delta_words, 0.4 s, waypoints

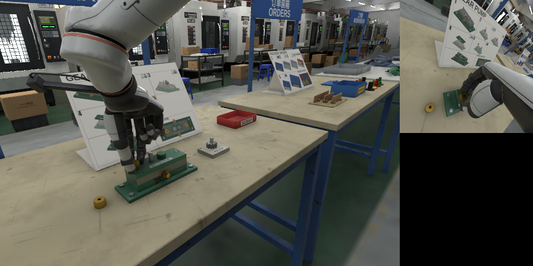R -167 254 489, 1 100 0, -1 0 100, 23, tips 21 41 176, 33 85 178, 9 85 178, -14 57 94, -30 55 85. Camera 336, -1 36 93, 100 4 0

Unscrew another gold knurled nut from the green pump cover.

R near 1 close 21t503524493i498489496m499489495r500500496l501500496
